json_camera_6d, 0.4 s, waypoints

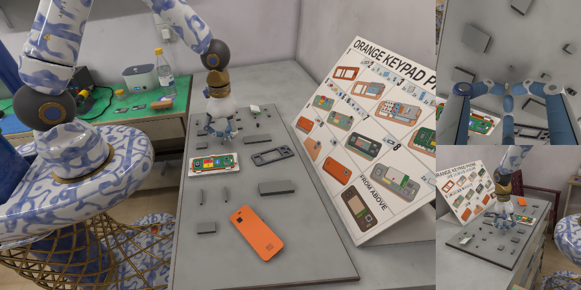R 25 -30 704, 13 76 64, 99 -11 -7, 13, tips 0 -15 133, 13 7 132, -12 7 132. Base. Camera 453, -12 -77 -63
{"arm": {"position": [0.025, -0.030, 0.704], "rotation": [-0.017, -0.642, 0.766, 0.992, -0.107, -0.068], "gripper": 0.013, "thumb": [0.000, -0.015, 0.133], "index": [0.013, 0.007, 0.132], "middle": [-0.012, 0.007, 0.132]}, "base": [0.000, 0.000, 0.000]}

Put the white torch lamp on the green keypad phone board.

{"arm": {"position": [0.026, -0.022, 0.711], "rotation": [-0.233, -0.598, 0.767, 0.965, -0.242, 0.104], "gripper": 0.013, "thumb": [0.000, -0.015, 0.132], "index": [0.013, 0.008, 0.132], "middle": [-0.013, 0.007, 0.132]}, "base": [0.000, 0.000, 0.000]}
